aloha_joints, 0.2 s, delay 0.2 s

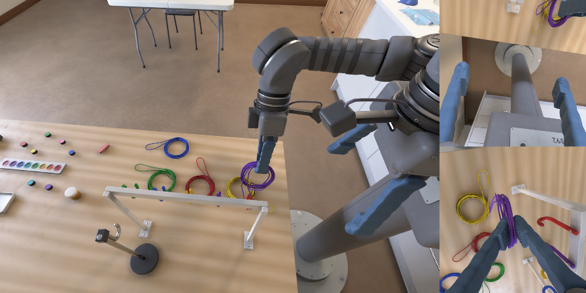R joints 78 22 -61 111 -130 120 43, 435 22 269, -2 33 -94, -3 94 33, 0. L joints 118 38 -75 123 -99 128 -133, 319 119 406, 0 0 -100, 0 -100 0, 124. Camera 506 287 707, 7 -58 -81, -99 -12 0
[2.054, 0.658, -1.317, 2.155, -1.730, 2.234, -2.319, 1.00, 1.362, 0.391, -1.071, 1.936, -2.273, 2.094, 0.752, 0.00]

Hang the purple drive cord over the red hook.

[2.053, 0.660, -1.315, 2.156, -1.730, 2.233, -2.318, 1.00, 1.373, 0.351, -1.085, 1.919, -2.288, 2.088, 0.774, 0.00]
